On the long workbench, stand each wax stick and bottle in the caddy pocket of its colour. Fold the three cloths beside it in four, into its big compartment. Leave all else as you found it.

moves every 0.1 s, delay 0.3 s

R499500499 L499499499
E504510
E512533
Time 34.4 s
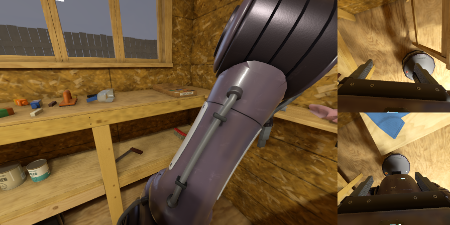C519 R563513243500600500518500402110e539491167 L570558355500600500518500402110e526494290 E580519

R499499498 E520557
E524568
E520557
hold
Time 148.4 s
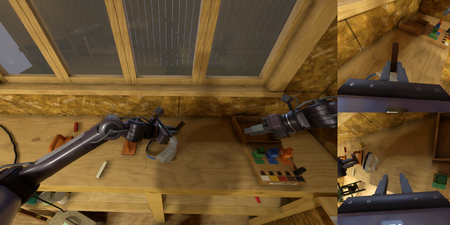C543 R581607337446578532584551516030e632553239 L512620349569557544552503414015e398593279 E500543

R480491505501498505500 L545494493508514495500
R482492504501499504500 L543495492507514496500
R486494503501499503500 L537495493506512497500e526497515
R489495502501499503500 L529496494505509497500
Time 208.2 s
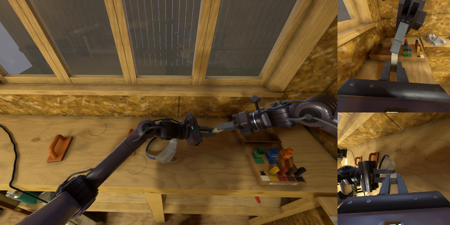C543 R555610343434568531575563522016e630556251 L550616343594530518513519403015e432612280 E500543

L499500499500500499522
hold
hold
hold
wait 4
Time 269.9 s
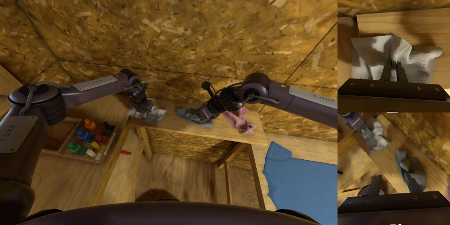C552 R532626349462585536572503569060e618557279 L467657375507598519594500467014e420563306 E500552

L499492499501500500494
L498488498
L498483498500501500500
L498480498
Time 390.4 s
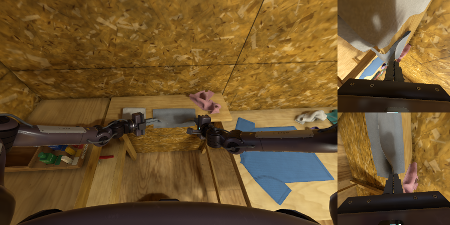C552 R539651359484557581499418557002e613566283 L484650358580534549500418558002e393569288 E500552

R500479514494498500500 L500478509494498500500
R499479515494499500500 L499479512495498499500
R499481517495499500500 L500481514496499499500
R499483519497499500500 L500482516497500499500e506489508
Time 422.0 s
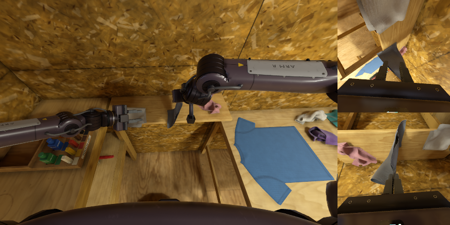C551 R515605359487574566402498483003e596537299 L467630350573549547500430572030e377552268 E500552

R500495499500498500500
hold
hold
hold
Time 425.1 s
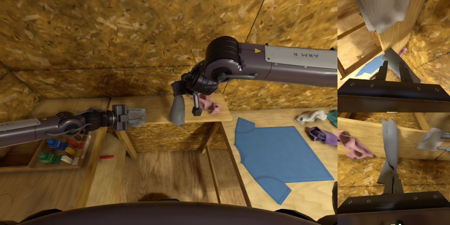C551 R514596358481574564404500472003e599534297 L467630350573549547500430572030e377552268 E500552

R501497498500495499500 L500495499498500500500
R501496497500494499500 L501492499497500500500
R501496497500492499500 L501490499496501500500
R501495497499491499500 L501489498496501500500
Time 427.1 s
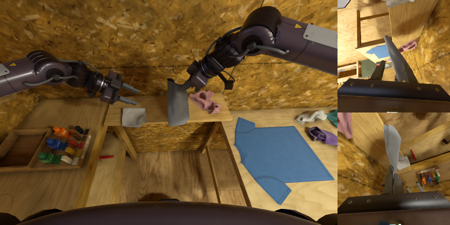C551 R515590352450584523464504407003e608532289 L469598350576564513506474596045e380538272 E500552

R502500495499486498500 L509483499493501500500
R502500495499487498500 L509485499494501499500
R502500495499489498500 L508486499495501499500
R502500496499491498500 L506488499496501500500
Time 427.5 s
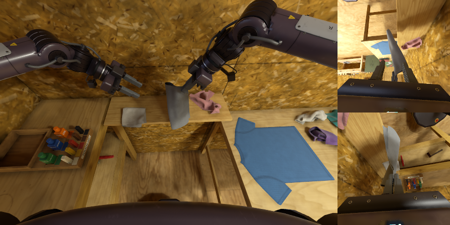C552 R516590350449586508489503401003e605530290 L473589350576565503507488599045e384533277 E500552

R502499497499492498500 L505490498496501500500
R502499497499493499500 L505492498497501500500
R501499497500495499500 L504494499498500500500
R501500497500497499500 L503496499499500500500
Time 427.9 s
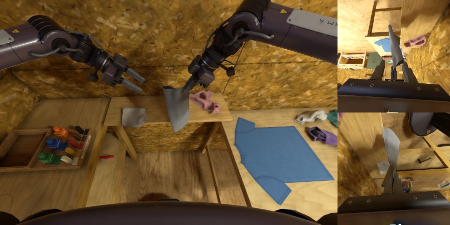C552 R516590349452588498507501400003e601528292 L476583350576565496509496600045e388530280 E500552

R501500497500498500500 L502497498499500500500
hold
hold
hold
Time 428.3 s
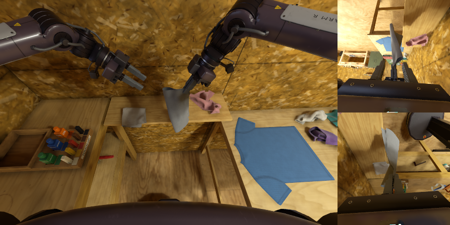C552 R517590348454588493515500401003e598526294 L477581350576565493510500600045e389529282 E500552

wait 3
R501499498500499500500 L501500499500501500495
R501499498500498500500 L502501499499501499500
R500499499500497500500 L505504498498501497500
R500499498500496500500 L507505499498502496500
R500499497500494500500 L509507500498503495500
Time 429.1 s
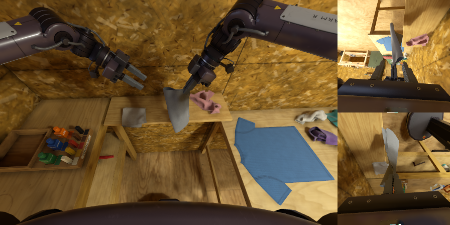C552 R517590348454588492517500401003e599526294 L478581350576564492510500600045e390529282 E500552

R500499497500492500500 L510509499496504494500
R501500498500491500500 L512510499495505493500
R501500497500490500500 L514511500496505492500
R501499497501490500500 L513511500496505492500
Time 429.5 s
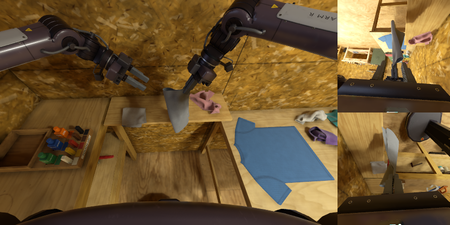C552 R517590348454588489523500403003e597525294 L480583351579560488513503599040e391532285 E500552

R501499497500491500500 L511509499496504493500
R500499497500493500500 L509507499497503495500
R500500497500495500500 L507505498497503496500
R501500497500497500500 L505503498
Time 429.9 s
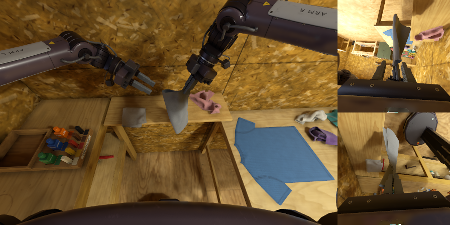C552 R517590347456588483537500407003e593523296 L486588351584549477522508597040e395538290 E500552

R501499498500498500500 L503502499499501499500
L502500499500500499500
hold
hold
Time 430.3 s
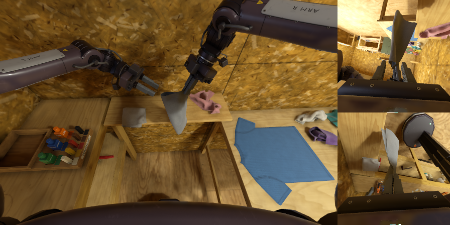C552 R517590347458588479545500411003e590521297 L489591351586543472526511596040e398541294 E500552

hold
L500500498
hold
hold
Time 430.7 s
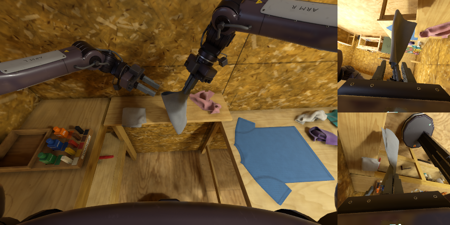C552 R517590347458588479546500411003e590521297 L489591351586542471527511596040e398542294 E500552

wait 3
L503500497
L507502496
L513505494
L518506493
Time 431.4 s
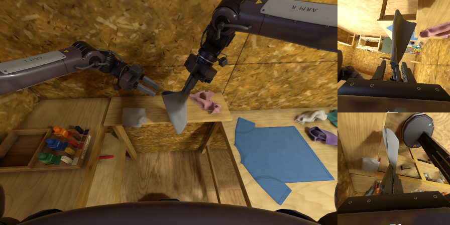C552 R517590347458588479546500411003e590521297 L489592351586542472526511596040e398542294 E500552

L520507493
L519507492
L514505493
L508502496
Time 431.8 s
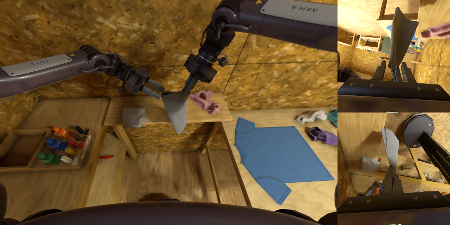C552 R517590347458588479546500411003e590521297 L495594349586542471527511596040e399544295 E500552

hold
L501500498
L500500499500500500460
hold
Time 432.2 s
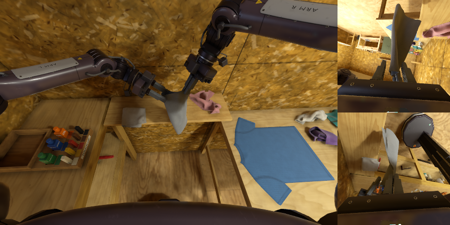C552 R517590347458588479546500411003e589521297 L500596347586542471527511596040e400546296 E500552

hold
hold
hold
L500499498
hold
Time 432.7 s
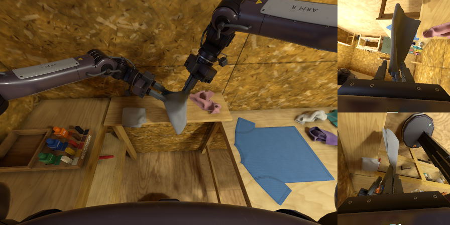C552 R517590347458588479546500411003e590521297 L500596348586542471527511596027e400546296 E500552

hold
hold
hold
hold
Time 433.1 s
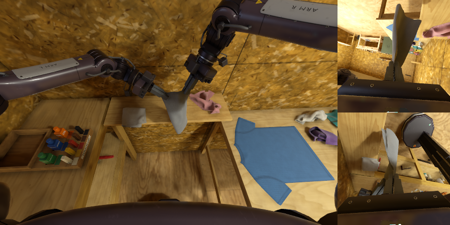C552 R517590347458588479546500411003e590521297 L500596348586542471527511596002e400546296 E500552

hold
L501498499
hold
hold
hold
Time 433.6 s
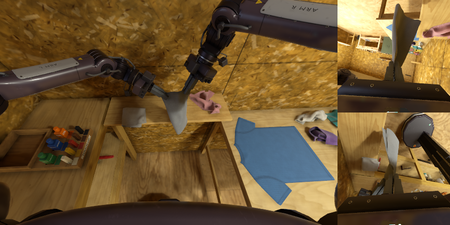C552 R517590347458588479546500411003e590521297 L500596348586542471527511596002e400546296 E500552

hold
hold
hold
hold
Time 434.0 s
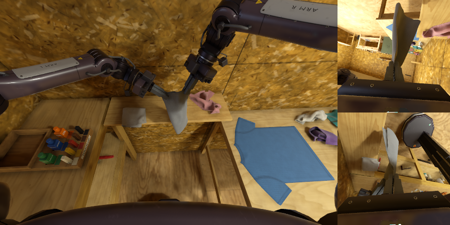C552 R517590347458588479546500411003e590521297 L501596348586542471527511596002e400546296 E500552

hold
R500500498 L500500498
R500500498501501501500 L500500498501499501500
R500501498502502502500 L500500498503498502500
R501502497502503503500 L500500497504497503500
R501503497502504504500 L499500497505496504500
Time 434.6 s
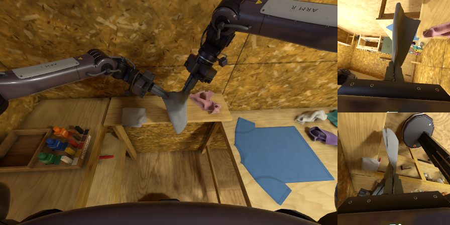C552 R517590347458588479546500411003e590521297 L500596348586542472526511596002e400546296 E500552

R500503498502506505500 L499500497506495504500
R500504498503507506500 L499501498507494505500
R500505498504508506500 L498502498508493506500
R500505498504509507500 L498502497509493507500
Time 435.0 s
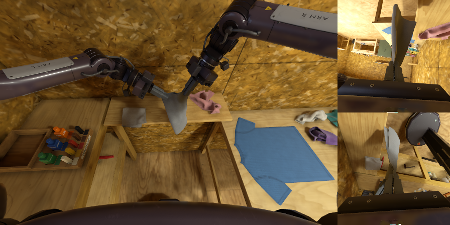C552 R517592346453587484540505409003e595524295 L500597347585548479521506598002e398544294 E500552

R499505498504509508500 L498502497509493507500
R500505498504508507500 L498501498509492507500
R500505498504508507500 L497501498509492507500
R500506499505508507500 L497502498509493507500
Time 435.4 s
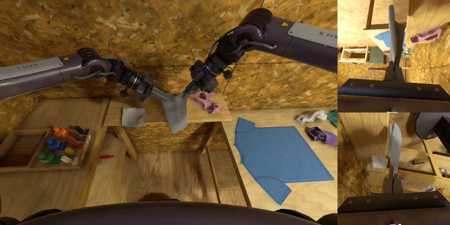C552 R517594346443582495527514405003e605531291 L499598347582558494511495599002e394542290 E500552

R500506499505508507500 L497503497509493507500
R500508499506507506500 L497505498509494505500
R500510499507505505500 L498508499510496504500
R500512500508503503500 L498511501510497503500e500500500
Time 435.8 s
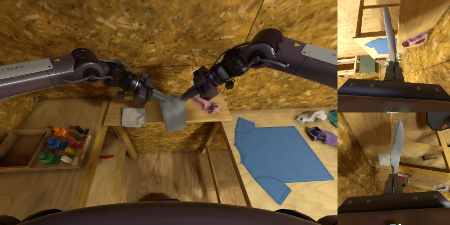C552 R516597346435575509514523404003e613538285 L498599347575566512500481598002e390539287 E500552

R500515502509502502500 L499513502510498502500
R499516502510501502500 L499514502511499501500
R499516501510500501500 L499515502511500501500
R499513501509500500500 L499513501509500500500
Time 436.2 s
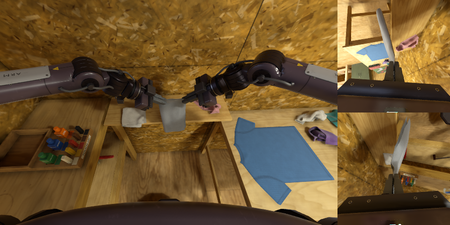C551 R516602347431569521505534406003e618544279 L497603347570567526496467594002e389539285 E500552

R500511500508500500500 L499512501508500500500
R500509500507500501500 L499509500506500500500
R500507500505500501500 L500506500504500500500
R500504499503500500500 L500504500503500500500
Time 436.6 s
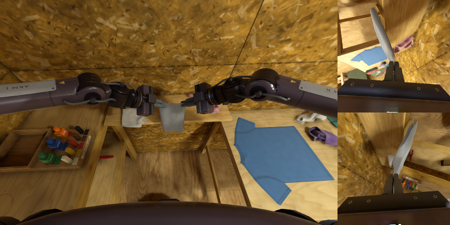C552 R516609348430565531504547412003e620548277 L497610348569563537496453588002e388543285 E500552

R500502499 L500503499502500500500
R500501499501500500500
L499499499501500500500
hold
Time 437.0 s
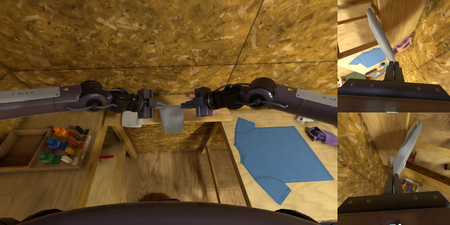C551 R516612349430562535504553415003e621550276 L497613349569561540496448585002e387545285 E500552

hold
hold
hold
R499499499
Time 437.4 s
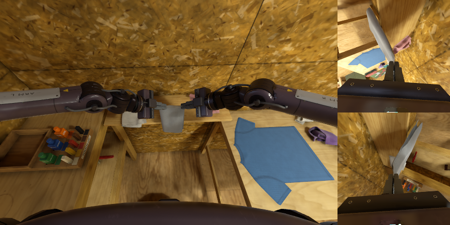C551 R516612349430562536504553415003e621551276 L497613349569560541496447585002e387545285 E500552

hold
R499498499
hold
hold
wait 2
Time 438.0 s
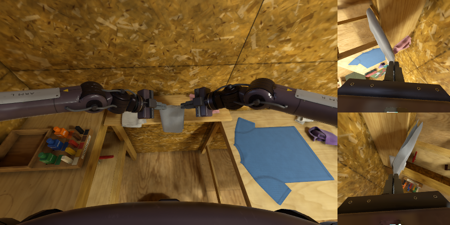C552 R516612349430562536504553415003e621551276 L497613349569560541496447585002e387545285 E500552

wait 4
R500500500 L500500500
R500501502501500500500 L500501502501500500500
R499502505503500500500 L499502505503500500500
R499503508504500500500 L499502508504500500500
R499503511504500500500 L499503511504500500500
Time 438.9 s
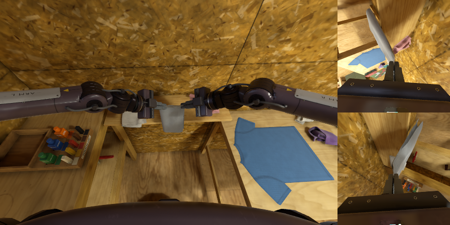C551 R516612349430562536504553416003e621551276 L497613350569560541496447585002e387545285 E500552

R499504514505500500500 L498505514505500500500
R498506516506500500500 L498506517506500501500
R498507517506500501500e492503511 L498507518506500501500
R499508518506501501500 L498509517506500500500
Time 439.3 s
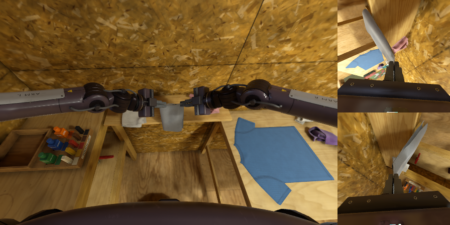C551 R516614355430559540504559419003e619552278 L496615355569557545496441581002e389547287 E500552

R498509517505501500500 L499509516505500500500
R498511515504500500500 L498509516504499500500
R498510516503500500500 L498510516503499500500
R499510516503500500500 L498511516503500500500
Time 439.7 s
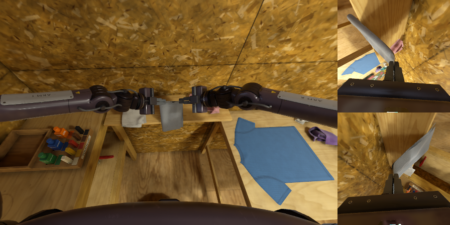C552 R515618362430555544503565424003e617553281 L496619362568554549497435576002e391549288 E500552

R499509516 L499509517503500500500e510505509
R499508516502500500500 L499507516502500500500e512505510
R499506516502500500500 L498505516502500500500e512504510
R498504516 L498505516
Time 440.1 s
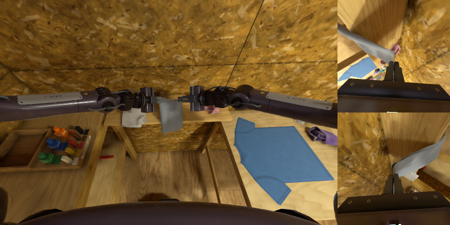C552 R514623370429553547504568427003e613556286 L495624370568552551497432573002e394552292 E500552

R498503516501500500500 L498504516501500500500
R499502516 L498502516
R499503515501501500500 L498503515
R498502515 L499502515501500500500
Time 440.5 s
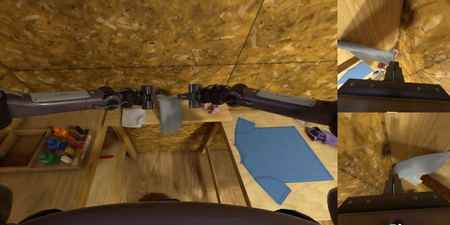C552 R514626378429552548504570428003e609558290 L495626378568551552497430572002e398554295 E500552

R499501513 L499501514
R499501510 L498501511
R499501507501500500500 L499501507
R500500504 L499500504
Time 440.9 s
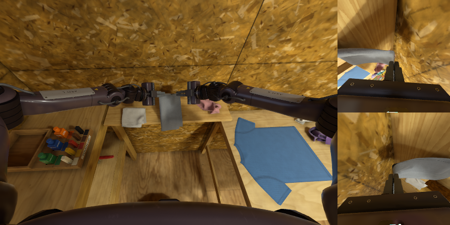C552 R513627385430552548503571429003e604560293 L494628386568551553497430571002e402556298 E500552

R500500502 L500499502
hold
R500499499
hold
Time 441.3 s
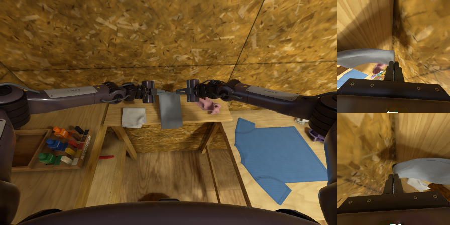C552 R513628389430551549503571430003e602561295 L494629389568551553497430571002e404557299 E500552

hold
R500499500 L499499500
R500500501 L499500501
R499501503 L500501503
R499501506 L500501506
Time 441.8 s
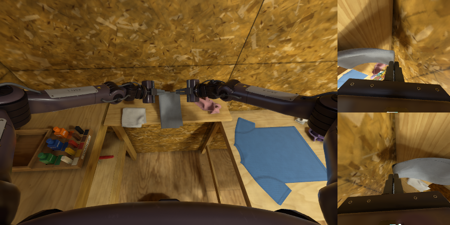C552 R513628389430551549503571430003e601561296 L494629389568551553497430571002e404557299 E500552

R499503506 L499503507
R499505505 L499505505
R500507501 L500507501
R501507497 L500507497
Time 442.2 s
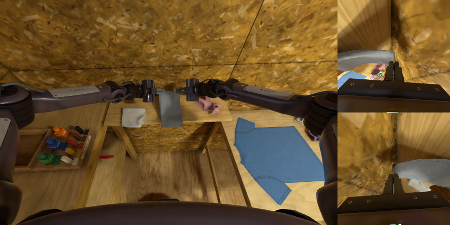C552 R513629392430551549503571430003e599562297 L493629392568551553497430571002e406557300 E500552

R501505492 L500505491
R501503487 L500503487
R501503484 L500502485501500500500
R501502483 L501502483
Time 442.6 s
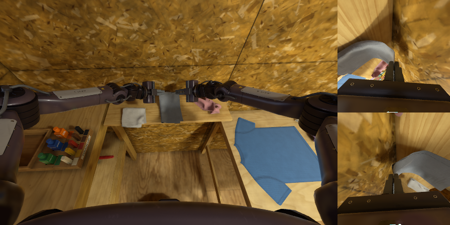C552 R513632392430551549503571430003e598563297 L494633392568551553497430571002e408559300 E500552

R501501483 L501501482501500500500
R502500483501500500500 L501500483
R501500484 L501500485501500500500
R501500487 L501500487
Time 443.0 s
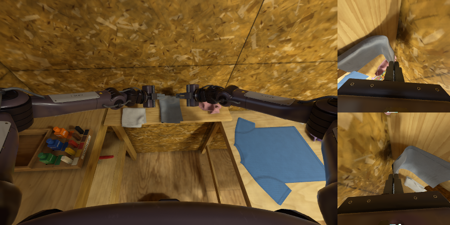C552 R513633386430551549503571430003e601564295 L494634386568550553497429570002e404560299 E500552

R501499491 L501500490
R500499494501499500500 L500500494
hold
hold
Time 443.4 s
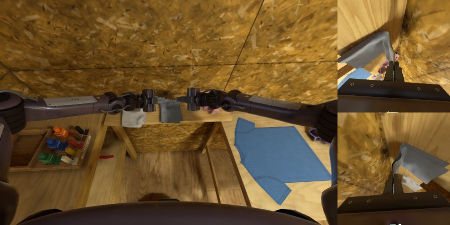C552 R514634380430551549503572430003e605563292 L494634380568550554497428570002e401559297 E500552

hold
hold
hold
R500500497 L500499497501500500500
R500501496 L500500496
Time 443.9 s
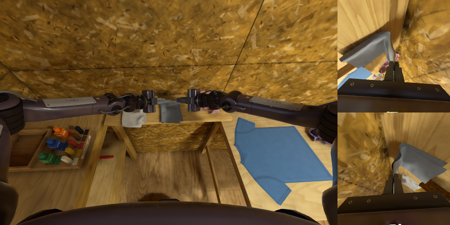C552 R514634379429551549504572431003e606563291 L494635379568550554497429570002e401560296 E500552

R500503493501500500500 L500503493501499500500
R501505491502500500500 L501505491502499500500
R501508488502500500500 L502506488502500500500
R501509487502500501500 L502507487503500500500
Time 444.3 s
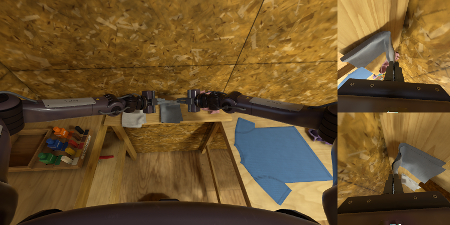C552 R514634378429550549504572431003e606564291 L494635379568549554497428569002e400560296 E500552

R501510487503499501500 L501509487503499500500
R502511487503499500500 L500510487503499500500
R501511487503499500500 L501510487503500500500
R501512488503499500500 L501511487503500500500
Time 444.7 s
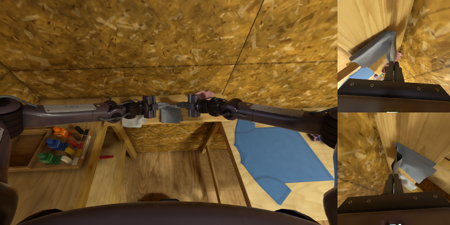C552 R514638374429548551503575433003e608566289 L495638374567547557496425567002e399562295 E500552

R501513489503500500500 L501511488503499500500
R501513489503500500500 L501512489503499500500
R501513490503499500500 L501512490503500501500
R501513491503499500500 L500512491503499501500
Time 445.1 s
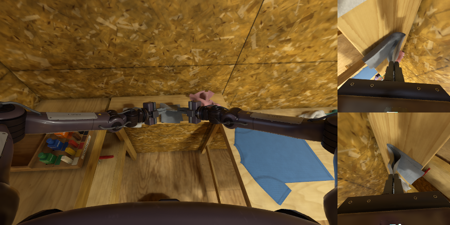C552 R515644369428546552504578437003e609569287 L495644369567545559496423563002e399565294 E500552

R500511493 L500510492502499500500
R500509494502500501500 L500509493502500500500
R500505496 L500505495
R500503496e496501504 L501503496
